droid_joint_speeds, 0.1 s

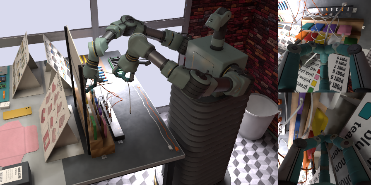R joints 114 27 -117 70 127 -84 81, 670 -225 253, 30 -5 -95, 91 -29 30, 0, tips 0 -8 146, 7 4 147, -7 4 147. L joints 110 12 -79 75 -102 101 142, 537 -64 387, 10 -43 -90, -25 86 -44, 0, tips 0 7 134, 7 -4 134, -6 -5 134. Torso joints 371. Base. Camera 1034 944 1116, -41 -70 -59, -87 49 3

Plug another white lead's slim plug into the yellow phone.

[-0.01, 0.02, -0.01, 0.07, -0.04, 0.04, 0.03, 1.00, 0.000, 0.000, 0.000, 0.000, 0.000, 0.000, 0.000, 0.000, 0.000, 0.00, 0.00, 0.00, 0.00, 0.00, 0.00, 0.00, 1.00, 0.000, 0.000, 0.000, 0.000, 0.000, 0.000, 0.000, 0.000, 0.000, 0.000, 0.000, 0.000, 0.00]
